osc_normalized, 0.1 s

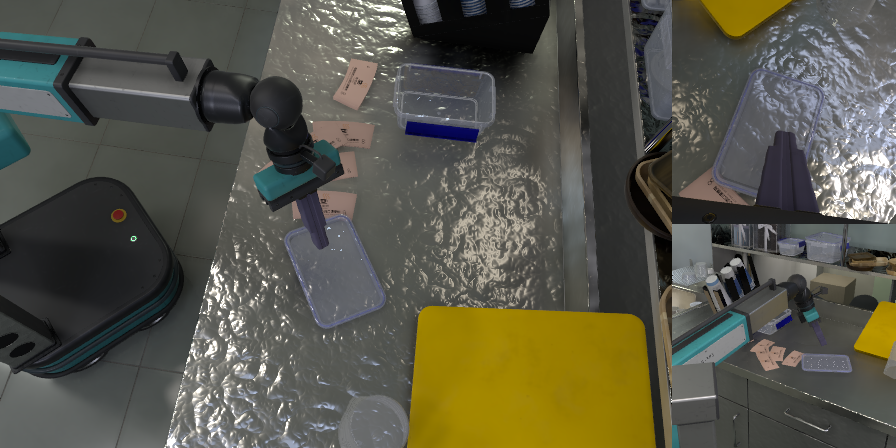R 476 -647 112, -3 -44 -90, -100 7 0, 0. Camera 244 -955 991, 28 32 -90, 80 -60 3

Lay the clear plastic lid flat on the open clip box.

[-0.027, 0.000, -0.024, 0.000, 0.000, -0.014, 0.38]
